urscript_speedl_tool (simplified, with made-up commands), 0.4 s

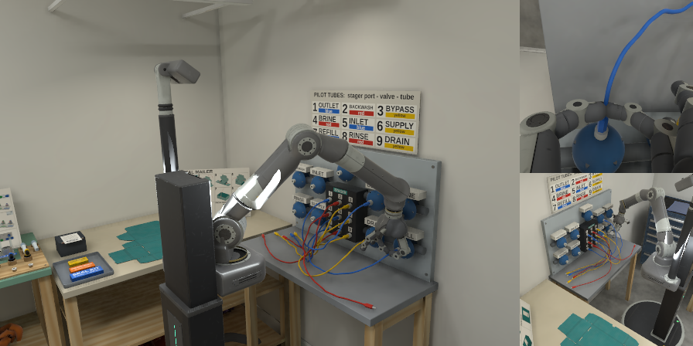R 470 684 1460, 2 98 21, -64 -15 75, 0, tips 0 -12 157, 30 98 175, 0 7 160, -30 98 175. Base. Camera 810, -1 23 97, 100 4 0

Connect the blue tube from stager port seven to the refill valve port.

speedl(in_tool([0.004, 0.000, -0.001, 0.00, 0.00, 0.00]), a=5)
rq_move(224)
set_thumb([0.000, -0.036, 0.009])
set_index([0.000, 0.039, -0.029])
set_middle([0.000, 0.050, 0.016])
set_ring([0.000, 0.037, -0.028])
set_base([0.001, 0.000, 0.003])
